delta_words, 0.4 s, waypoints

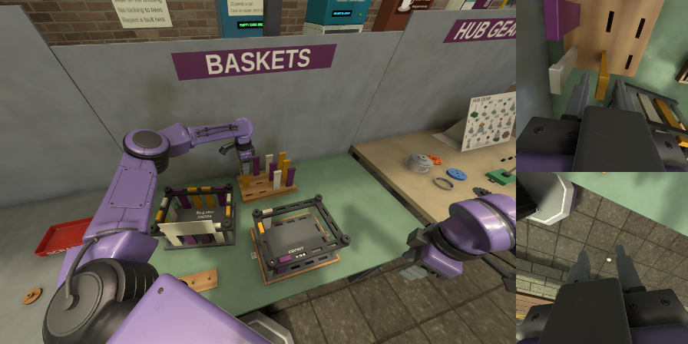R 369 458 136, 0 100 0, 66 0 75, 38. L -61 555 576, 0 100 -2, 27 -2 -96, 34. Base. Camera 1510, 0 71 71, 100 0 0

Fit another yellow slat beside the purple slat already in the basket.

R right 0 L near 1 tipaway 0 close 34 B500500500
